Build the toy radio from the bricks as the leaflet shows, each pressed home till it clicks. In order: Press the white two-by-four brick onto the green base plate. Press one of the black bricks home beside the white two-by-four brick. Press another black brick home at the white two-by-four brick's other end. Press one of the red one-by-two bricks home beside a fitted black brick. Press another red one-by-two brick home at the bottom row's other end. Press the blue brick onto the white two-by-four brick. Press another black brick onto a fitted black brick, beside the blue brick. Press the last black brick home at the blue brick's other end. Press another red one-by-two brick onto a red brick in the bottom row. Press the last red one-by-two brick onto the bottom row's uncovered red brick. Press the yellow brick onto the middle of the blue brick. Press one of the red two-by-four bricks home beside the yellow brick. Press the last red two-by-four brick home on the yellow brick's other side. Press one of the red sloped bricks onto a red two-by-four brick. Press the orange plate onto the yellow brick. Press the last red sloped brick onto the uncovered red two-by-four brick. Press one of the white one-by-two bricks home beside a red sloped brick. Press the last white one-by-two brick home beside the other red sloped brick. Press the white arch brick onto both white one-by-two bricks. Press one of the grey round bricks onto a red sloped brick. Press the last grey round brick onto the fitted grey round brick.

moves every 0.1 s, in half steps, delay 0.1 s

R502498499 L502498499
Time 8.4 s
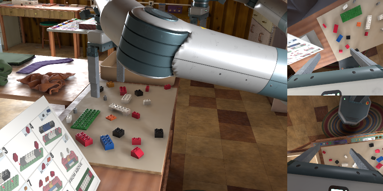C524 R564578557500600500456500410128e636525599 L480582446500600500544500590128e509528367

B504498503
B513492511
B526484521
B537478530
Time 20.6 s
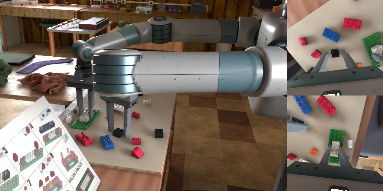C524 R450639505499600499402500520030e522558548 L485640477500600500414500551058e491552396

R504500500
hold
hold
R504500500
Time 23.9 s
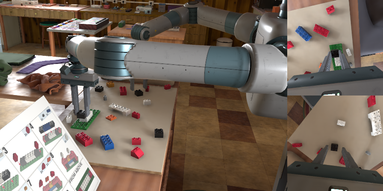C524 R502634571499600499411499454058e569548620 L448630493501600499402501521030e489550418

R503498501502498499500 L496510497
hold
hold
hold
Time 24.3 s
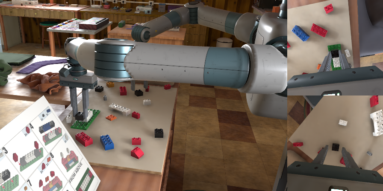C524 R503634571500600500412500453058e570548621 L447632493500600499402500520030e489551420

hold
L504498498
hold
R500498496
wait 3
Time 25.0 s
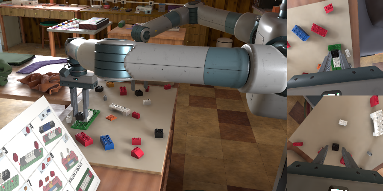C524 R503634571500600500412500453058e570548620 L447632493500600499402500520030e489552420

R501498497
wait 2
L501512497502500499500e499508507
L501524497e500516504
L501536497e499520510
L501538502
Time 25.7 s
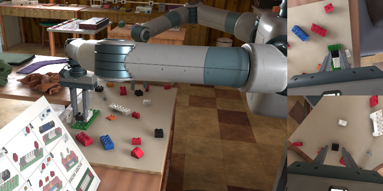C524 R503634571500600500412500453058e570547620 L447634493500600500402500520030e489552420

L500524504
L498508505
L499504498
L501506493
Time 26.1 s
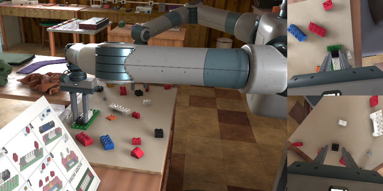C524 R503634571500600500412500453058e570548620 L447637493500600500402500520030e489554421

L506506494
L509506500
L503506501
R503500496 L498510501
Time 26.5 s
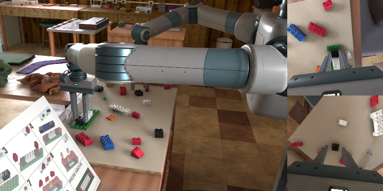C524 R503635571500600500412500453058e570548620 L447637493500600500402500520030e489554420

R501510497 L500528500
R500522500 L501544497
R498530501 L503548496
R497532499 L503546496501500502500
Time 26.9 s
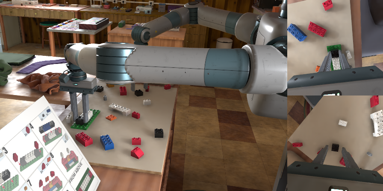C524 R503635571500600500412500453058e569548620 L447637493501600500402501520030e489555421

R496526500 L503530496
R495516498 L503516496
R497508499 L503512496
hold
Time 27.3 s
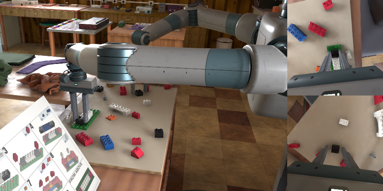C524 R503640571500600500412500453058e569551620 L447637493501600500402501520030e489555421

hold
hold
hold
hold
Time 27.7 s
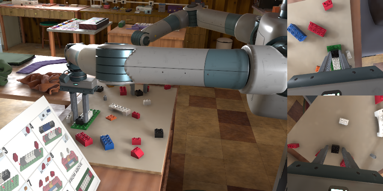C524 R503640571500600500412500453058e569551620 L447637493500600500402500520030e489555421

L504502498
L504494498
L504492498
L504494498
L502502499
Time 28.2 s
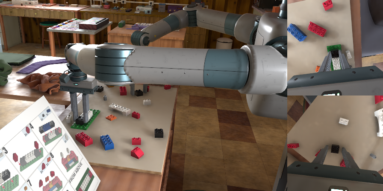C524 R502641571500600500412500453058e569551620 L447637493500600500402500520030e489554420

L502510499
L497510499
L496504497
L500504496
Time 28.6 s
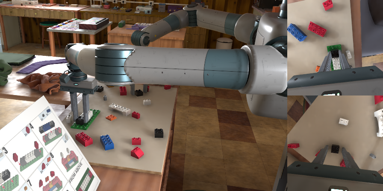C524 R503640571500600500412500453058e569551620 L447637493500600500402500520030e489555420

L506504494e499496498
L506504499e502498504
L505504504
L500506500
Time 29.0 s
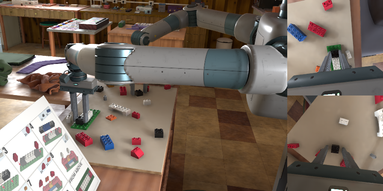C524 R502641571500600500412500453058e569551620 L447637493500600500402500520030e489554420

L497510495
L500526496
L503542496
L504546498
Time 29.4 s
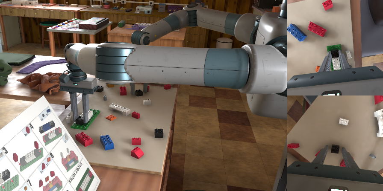C524 R503640571500600500412500453058e569551620 L447637493501600500402501520030e489554421

L504544498
L504528498
L504514498
L504510498
